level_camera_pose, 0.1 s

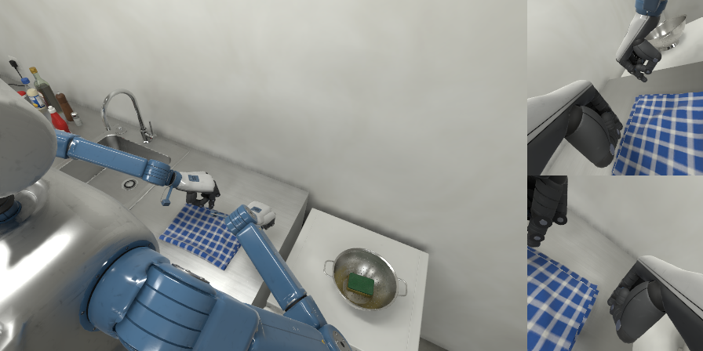R -7 1020 678, 1 100 4, 44 -4 90, 0, tips 30 62 114, 25 68 177, 9 62 106, -14 57 94, -31 55 85. L -193 983 766, 17 98 5, -93 17 -31, 0, tips 30 -62 114, 24 -68 177, 9 -62 105, -15 -58 94, -31 -55 85. Camera 1149, 2 72 69, 100 -3 0
R498755420501600504544496590000t500500500i500500500m500500500r500500500l500500500 L452746441517598505407517469000t500500500i500500500m500500500r500500500l500500500

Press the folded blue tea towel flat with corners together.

R497756421498600505545497589000t500501500m500500501 L455747440521598503405521477000
